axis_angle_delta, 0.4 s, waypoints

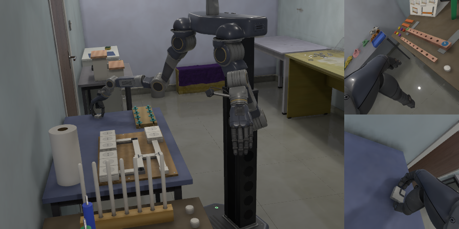R 463 -665 22, 2 -2 -100, 64 -76 3, 44, tips 15 17 124, 24 76 125, 7 76 125, -10 40 66, -21 39 60. L 268 537 216, 0 0 -100, -50 -87 0, 96, tips 15 12 123, 21 -106 124, 4 -106 125, -13 -107 122, -28 -104 102. Base. Camera 976 1588 772, -39 -86 -33, -90 43 -6

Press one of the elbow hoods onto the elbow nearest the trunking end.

right position: 0.0 0.0 0.0; gripper: 3.4; thumb: 0.0 0.4 0.0; index: 0.0 -0.5 0.0; middle: 0.0 -0.5 0.0; ring: 0.0 0.0 -0.1; little: 0.0 0.0 0.0
left rotation: -1.00 0.09 0.01 0.1
base: 0.0 0.0 0.0
